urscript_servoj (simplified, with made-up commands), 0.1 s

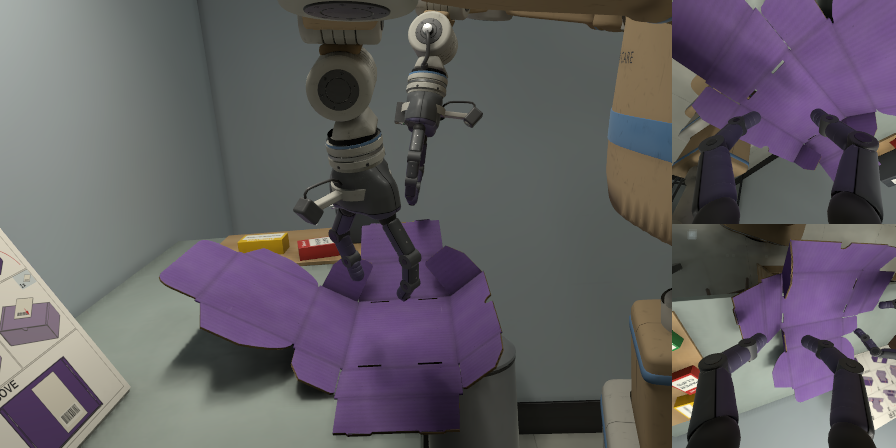R joints 107 31 -96 116 -63 5 79, 388 -100 152, 14 37 -92, -18 92 35, 40, tips 0 -29 146, 0 28 146. L joints 103 29 -100 108 -69 10 -40, 378 139 102, -1 -23 -97, 86 -50 11, 59, tips 0 40 146, 0 -36 146. Torso joints 443. Base. Camera 175 809 344, 34 -91 -24, -94 -32 -11
right: servoj([1.8710, 0.5402, -1.6778, 2.0203, -1.1033, 0.0896, 1.3848])
right: rq_move(174)
right: set_thumb([0.000, -0.029, 0.146])
right: set_index([0.000, 0.028, 0.146])
left: servoj([1.7994, 0.4978, -1.7440, 1.8786, -1.2110, 0.1782, -0.6943])
left: rq_move(136)
left: set_thumb([0.000, 0.040, 0.146])
left: set_index([0.000, -0.036, 0.146])
set_torso([0.443])
set_base([0.000, 0.000, 0.0000])

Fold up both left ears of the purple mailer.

right: servoj([1.8962, 0.4080, -1.7102, 1.9711, -1.1271, 0.0684, 1.4486])
right: set_thumb([0.000, -0.028, 0.145])
left: servoj([1.7783, 0.6564, -1.6968, 1.9693, -1.1746, 0.1803, -0.4607])
left: rq_move(152)
left: set_thumb([0.000, 0.038, 0.146])
left: set_index([0.000, -0.034, 0.146])
set_base([0.000, 0.000, 0.0001])
